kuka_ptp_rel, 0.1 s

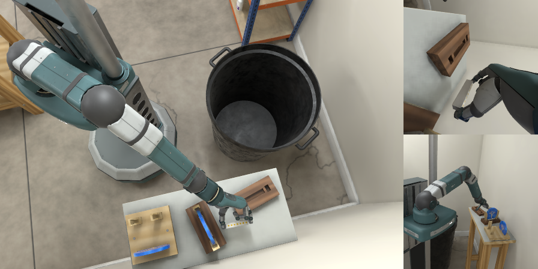R joints -86 64 79 -24 -65, 135 749 970, 58 53 -62, -67 74 0, 52, tips 16 1 124, 15 93 126, 6 44 71. Torso joints 773. Base. Camera 166 634 1994, -22 -14 -97, -52 86 -1

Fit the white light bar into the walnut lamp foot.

GRIP(37.6)
